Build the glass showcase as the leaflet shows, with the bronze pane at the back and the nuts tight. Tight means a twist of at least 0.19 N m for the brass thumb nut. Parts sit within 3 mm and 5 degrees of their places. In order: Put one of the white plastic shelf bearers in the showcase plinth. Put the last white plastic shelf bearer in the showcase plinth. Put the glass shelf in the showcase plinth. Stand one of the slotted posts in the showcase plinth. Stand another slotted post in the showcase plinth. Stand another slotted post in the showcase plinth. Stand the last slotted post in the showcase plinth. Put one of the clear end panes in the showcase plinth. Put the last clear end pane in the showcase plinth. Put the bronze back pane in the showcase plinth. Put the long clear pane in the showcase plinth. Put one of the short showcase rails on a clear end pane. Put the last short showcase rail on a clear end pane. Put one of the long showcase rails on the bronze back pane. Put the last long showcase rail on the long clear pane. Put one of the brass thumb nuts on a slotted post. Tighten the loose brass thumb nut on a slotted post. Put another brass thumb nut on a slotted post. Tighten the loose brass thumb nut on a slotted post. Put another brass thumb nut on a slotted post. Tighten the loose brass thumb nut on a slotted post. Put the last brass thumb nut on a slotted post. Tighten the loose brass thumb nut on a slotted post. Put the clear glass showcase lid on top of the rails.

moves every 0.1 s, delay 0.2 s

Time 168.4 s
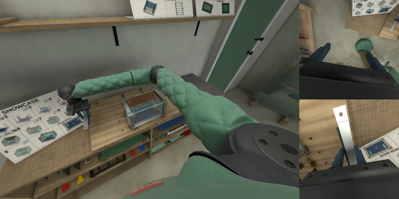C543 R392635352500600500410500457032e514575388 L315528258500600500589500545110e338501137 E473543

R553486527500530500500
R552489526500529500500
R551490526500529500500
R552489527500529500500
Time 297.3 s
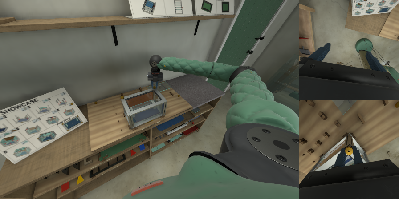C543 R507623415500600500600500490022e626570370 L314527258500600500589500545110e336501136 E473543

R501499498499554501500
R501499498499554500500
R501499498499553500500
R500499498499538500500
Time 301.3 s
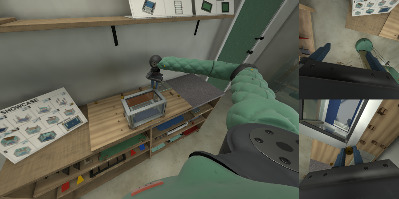C543 R507623415500600500414500550023e626567371 L314527258500600500589500545110e336501137 E473543

R502499499500552500500
R502499499500546500500
R502499499500539500500
R502499499500535500500
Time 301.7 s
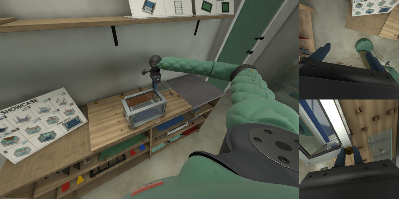C543 R507623415500600500478500597023e626568371 L314527258500600500589500545110e336501136 E473543

R502499499500534500500e497502502
R502499499500534500500
R502499498499534500500
R502499498499535500500
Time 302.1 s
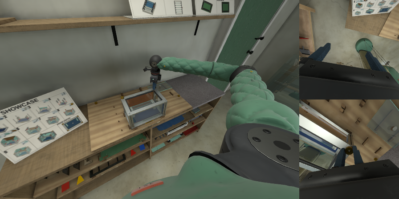C543 R507623415500600500533500594023e626569370 L314527258500600500589500545110e336501136 E473543

R502499498500534500500e495501503
R501499498500534500500
R501499498499534500500
R501499498499533500500
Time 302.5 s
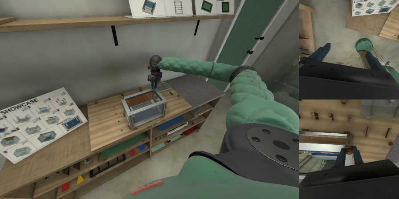C543 R507623415500600500577500564023e626569370 L314527258500600500589500545110e336501136 E473543

R501499498499534500500
R501499498500534500500
R501499498500534500500e497501502
R501499498499534500500
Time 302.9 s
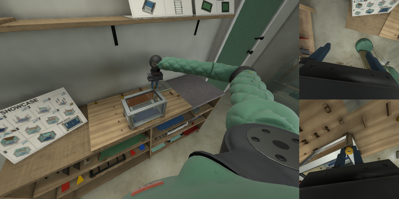C543 R507623415500600500598500518023e625570370 L314527258500600500589500545110e336501136 E473543

R501499498499534500500
R501499498500534500500
R501499498500534500500
R501499498499535500500
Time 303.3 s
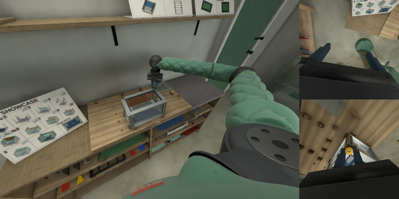C543 R507623415500600500594500466023e626571370 L314527258500600500589500545110e336501136 E473543

R501499498499532500500e496500503
R501499498499524500500
R501499499499516500500
R501499499500513500500
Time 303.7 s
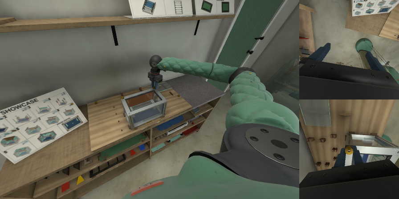C543 R507623415500600500566500425023e626571370 L314527258500600500589500545110e336501136 E473543

R501499499500496500500
hold
hold
hold
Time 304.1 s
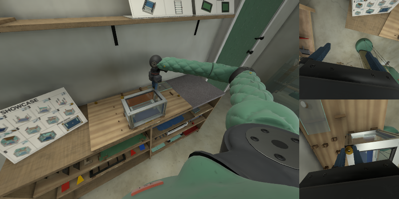C543 R507623415500600500556500417023e625571370 L314527258500600500589500545110e336501137 E473543

hold
R502499500500504500500
R502499500500507500500
R502499500500506500500
hold
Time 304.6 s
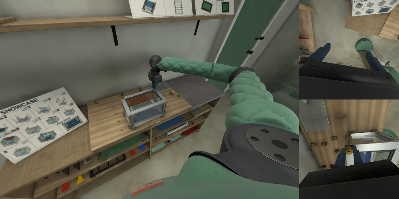C543 R507623415500600500557500418023e625571370 L314527258500600500589500545110e336501137 E473543

hold
R501499500500501500515
hold
hold
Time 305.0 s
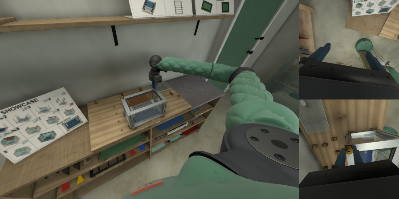C543 R507623415500600500554500416023e625571370 L314527258500600500589500545110e336501137 E473543

hold
hold
hold
R502492499
R503485499501499500503
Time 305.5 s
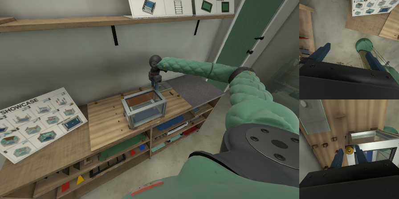C543 R507623415500600500553500415038e625571370 L314527258500600500589500545110e336501137 E473543

R509480502501493500500
R515480504500486500500
R521491506499474500500
R526506508500463500500
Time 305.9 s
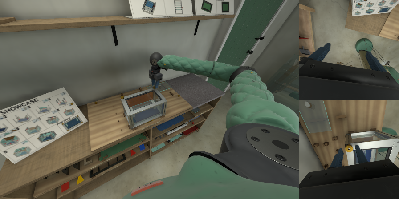C543 R508618416500600501557501418041e626569370 L314527258500600500589500545110e336501137 E473543

R530516510500458501500
R530520510500458500500e513498490
R532521511500457500500
R532521511500457500500
